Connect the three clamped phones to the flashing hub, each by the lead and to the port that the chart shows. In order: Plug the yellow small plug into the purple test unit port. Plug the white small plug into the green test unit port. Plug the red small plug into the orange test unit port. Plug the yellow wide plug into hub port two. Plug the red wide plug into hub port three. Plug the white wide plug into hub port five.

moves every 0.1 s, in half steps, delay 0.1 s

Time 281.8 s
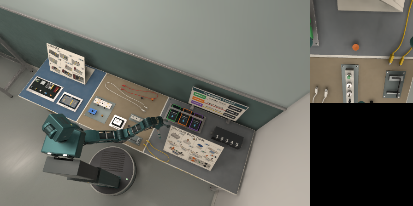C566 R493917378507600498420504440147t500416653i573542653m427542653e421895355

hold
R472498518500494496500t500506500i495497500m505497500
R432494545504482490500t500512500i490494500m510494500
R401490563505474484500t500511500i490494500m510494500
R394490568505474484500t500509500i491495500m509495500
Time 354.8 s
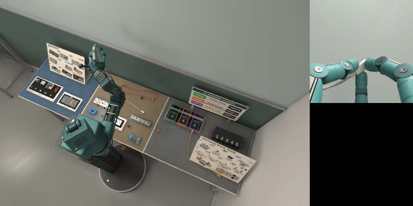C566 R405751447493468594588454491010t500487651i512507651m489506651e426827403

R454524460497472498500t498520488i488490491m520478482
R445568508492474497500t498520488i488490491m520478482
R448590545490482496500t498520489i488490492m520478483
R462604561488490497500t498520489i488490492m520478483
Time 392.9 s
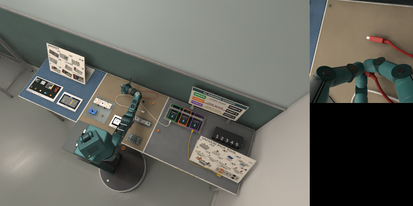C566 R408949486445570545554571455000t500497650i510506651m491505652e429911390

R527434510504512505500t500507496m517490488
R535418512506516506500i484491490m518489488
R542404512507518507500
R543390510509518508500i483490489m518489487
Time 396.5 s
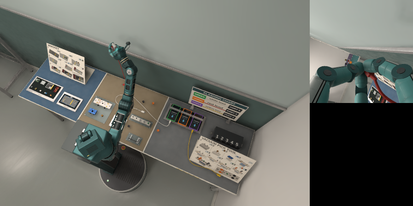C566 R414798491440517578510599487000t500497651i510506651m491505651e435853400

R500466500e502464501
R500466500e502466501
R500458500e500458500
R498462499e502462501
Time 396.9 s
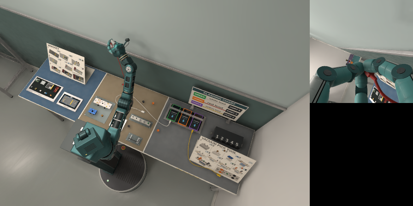C566 R414790491440517578510599486000t500497651i510506651m491505651e435845400

R499460497e503462499
R499462497e502462501
R500466500m520487484e502464501
R500462500e502460501
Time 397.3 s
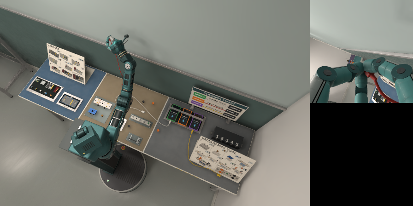C566 R414781491440517578510599486000t500497651i510506651m491505651e435837400

R500460500e502458501
R500462500e502460501
R500460500e500460500
R499460497e502460501
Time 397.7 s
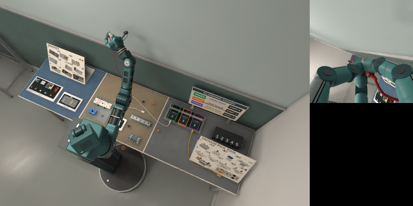C566 R414774491440517578510599486000t500497651i510506651m492505651e435828400

R499466497e502466501
R500468500e502466501
R500464500e502462501
R500464500e503464499
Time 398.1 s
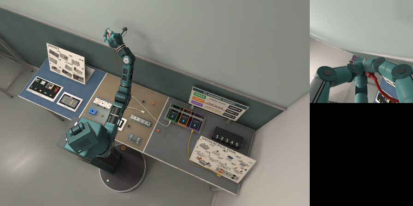C566 R414766491440517578510599486000t500497651i510506651m492505651e435821400

R498462499e502462501
R499460497m520487484e502460501
R499464497m520487484e502464501
R500466500m520487484e502464501
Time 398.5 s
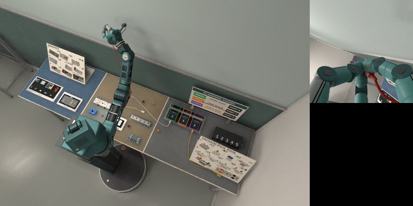C566 R414758491440517578510599486000t500497651i510506651m492505651e435813400

R500466500m520487484e502466501
R500472500m520487484e501472503
R500484500m520487484
Rm521487484
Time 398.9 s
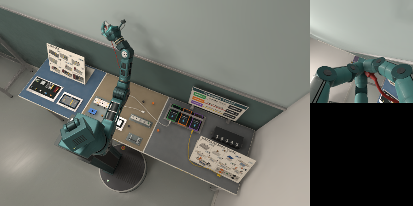C566 R414751491440517578510599486000t500497651i510506651m492505651e435806400

Rm521487484
Rm521487484
Rm521487484
Rm521486483
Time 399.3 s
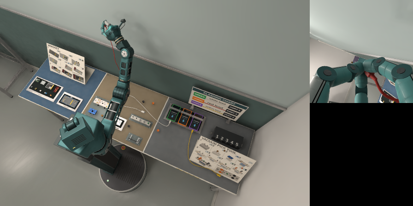C566 R414750491440517578510599486000t500497651i510506651m492505651e435805400

Rm521486483
Rm521486483
Rm521486483
Rm521486483
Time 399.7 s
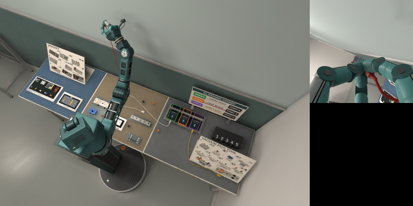C566 R414750491440517578510599486000t500497651i510506651m492505651e435805400

Rm521486483
Rm521486483
Rm521486483
Rm521486483
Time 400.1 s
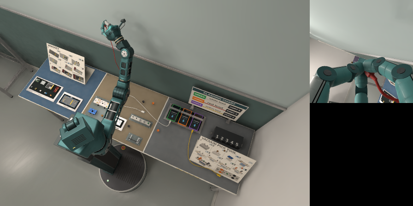C566 R414750491440517578510599486000t500497651i510506651m492505651e435805400

Rm521486483
Ri482489487m521486483
Rm521486483
Rm521486483
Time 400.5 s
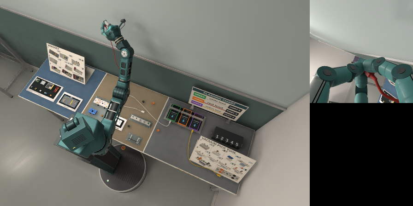C566 R414750491440517578510599486000t500497651i510506651m492505651e435805400

Rm521486483
Rm521486483
Rm521486483
Rm521486483
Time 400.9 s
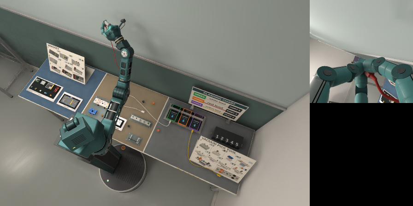C566 R414750491440517578510599486000t500497651i510506651m492505651e435805400

Rm521486483
Rm521486483
Rm521486483
Rm521486483
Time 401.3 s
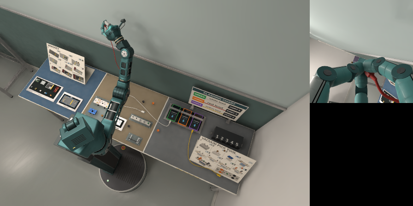C566 R414750491440517578510599486000t500497651i510506651m492505651e435805400

Rm521486483
Rm521486483
Rm521486483
Rm521486483
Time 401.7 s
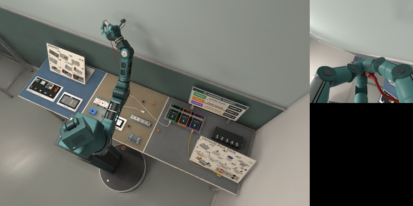C566 R414750491440517578510599486000t500497651i510506651m492505651e435805400

Rm521486483
Rm521486483
Rm521486483
Rm521486483
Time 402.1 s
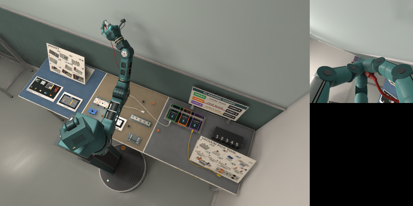C566 R414750491440517578510599486000t500497651i510506651m492505651e435805400

Rm520486483
Rm520486483
Rm520486483
Rm520486483
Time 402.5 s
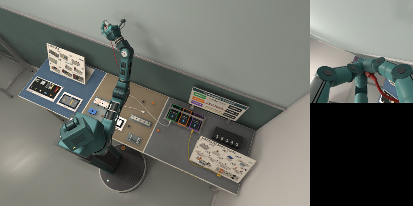C566 R414750491440517578510599486000t500497651i510506651m492505651e435805400

Rm520486484
Rm520486484
Rm520486484
Rm520486484
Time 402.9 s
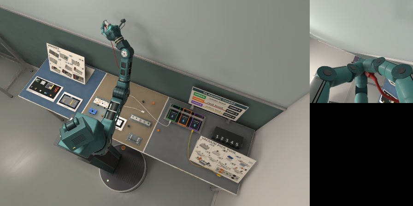C566 R414750491440517578510599486000t500497651i510506651m492505651e435805400

Rm520486484
Rm520486484
Rm520486484
Rm520486484
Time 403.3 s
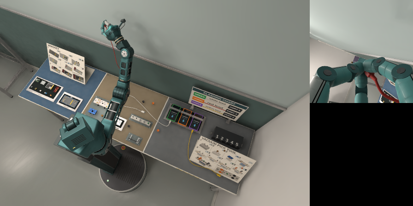C566 R414750491440517578510599486000t500497651i510506651m492505651e435805400

Rm520486484
Rm520486484
Rm520486484
Ri481489487m520486484
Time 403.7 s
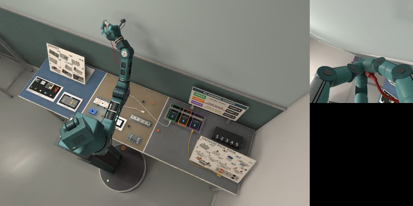C566 R414750491440517578510599486000t500497651i510506651m492505651e435805400

Rm520486484
Rm520486484
Rm520486484
Rm520486484
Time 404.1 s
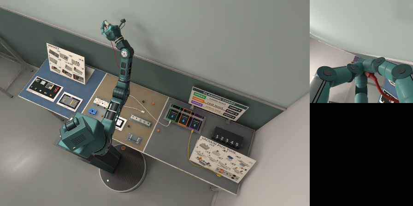C566 R414750491440517578510599486000t500497651i510506651m492505651e435805400

Rm520486484
Rm520486484
R505500492503500499500m520486484
R514500481507502497500m520486484
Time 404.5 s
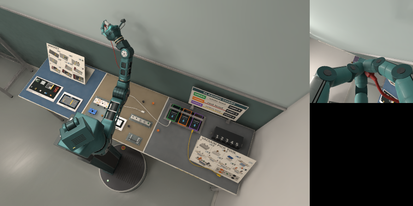C566 R414750491440517578510599486000t500497651i510506651m492505651e435805400

R526500467513506494500m520486484
R535500456518508494500m520486484
R543500442520508494500m520486484
R550500432521510492500m520486484
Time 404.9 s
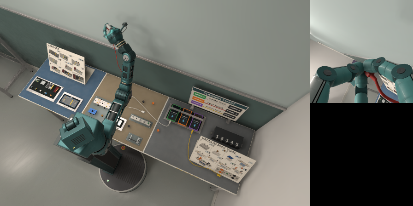C566 R419750485444512582513599495000t500497651i510506651m492505651e439813399

R560502419522514490500m520486484
R571502405524518489500m520486484
R577500395522520488500m520486484
R580500392520522487500m520486484
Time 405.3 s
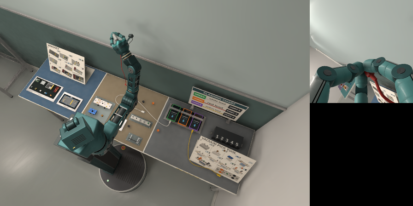C566 R432750469453501588520598509000t500497651i510506651m492505651e448826394

R582500391517524487500m520486484
R581500393516526486500m520486484
R580500394513526487500m520486484
R580500394512528489500m520486484
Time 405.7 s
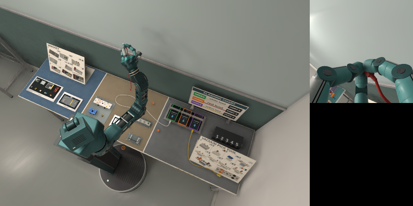C566 R449750446470492595532593518000t500497651i510506651m492505651e462835382

R580500394510530487500m520486484
R578500393507532488500m520486484
R578498393506532490500m520486484
R577500395504532493500m520486483
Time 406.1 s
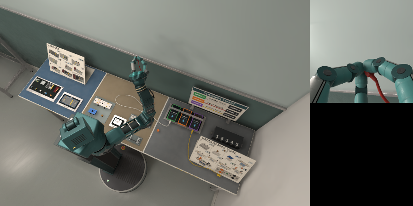C566 R467750423491487599544588516000t500497651i510506651m492505651e475839366

R579500396501534494500i481488486m520486483
R579498396500534496500i481488486m520486483
R577498395499534497500m520486484
R577498395499534502500m520486484
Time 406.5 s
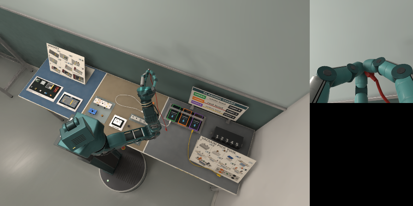C566 R485750401514485598551586506000t500497651i510506651m492505651e485840345

R579498396500532504500m520486484
R579498396499530506500m520486484
R579500396498530511500m520486484
R578500398499528513500m520486484
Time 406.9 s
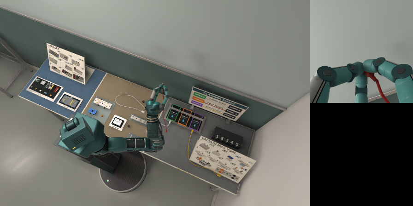C566 R502750378537486592549587493000t500497651i510506651m492505651e489839324

R579498396501526517500m520486484
R579498396502524520500m520486484
R581498397503522521500m520486484
R581498397505522522500m520486484
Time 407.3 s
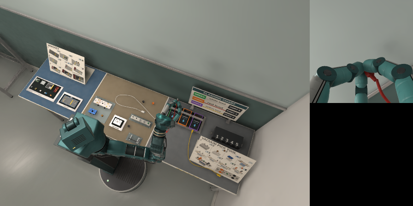C566 R520750356555492583535592485000t500497651i510506651m492505651e489836306

R581498397506520525500m520486484
R580498399508518529500m520486484
R572500408509514527500m520486484
R562500421510512522500m520486484
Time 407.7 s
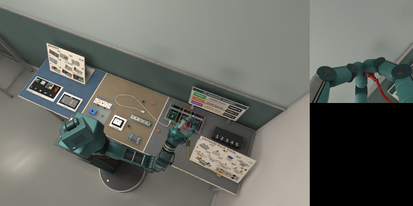C566 R537750333567500574516598486000t500497651i510506651m492505651e487831293

R550498435507510519500m520486484
R543498447507508519500m520486484
R533498459508506514500m520486484
R525498468505504510500m520486484
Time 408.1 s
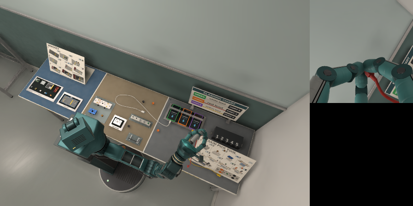C566 R549750318571507570499600491000t500497651i510506651m492505651e485824286

R514500481503504507500m520486484
Rm520486484
Rm520486484
Rm520486484
